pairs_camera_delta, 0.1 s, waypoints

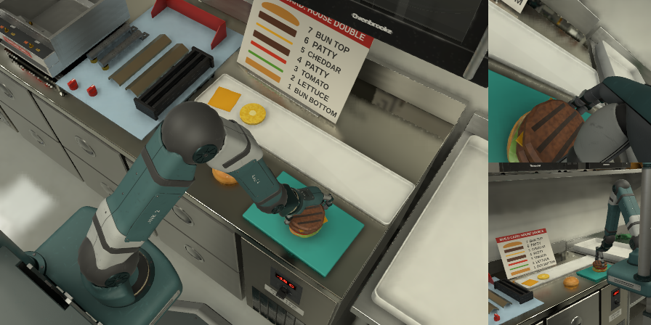R 162 130 1265, 5 54 84, 89 -40 20, 95, tips 15 -8 124, 21 102 126, 4 103 125. Base. Camera 1207, -3 -55 -84

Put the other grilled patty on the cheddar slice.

position x=+1 y=+0 z=+1 rotation rx=-0.2 ry=+0.3 rz=+0.6 grip=-15 thumb thumb_x=+1 thumb_y=+5 thumb_z=+2 index index_x=+0 index_y=-2 index_z=+0 middle middle_x=+0 middle_y=-2 middle_z=+1 | base forward=+0 left=+0 turn_left=+0.1
